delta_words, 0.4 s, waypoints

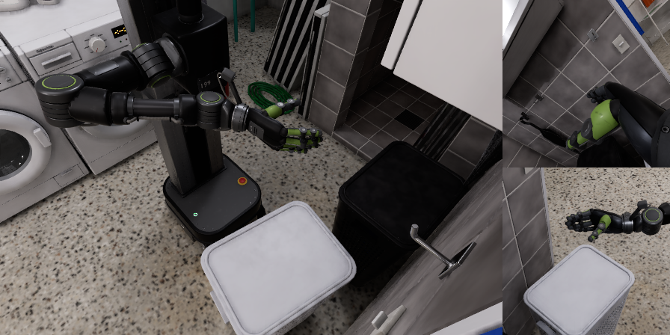R 119 486 510, 93 2 38, 37 9 -92, 83, tips 16 -2 113, 25 100 110, 7 102 114, -11 102 110, -29 98 91. Camera 1562, 0 79 61, 100 0 0

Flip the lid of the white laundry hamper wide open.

R left 4 down 10 near 4 tipaway 1 cw 1 tipleft 2
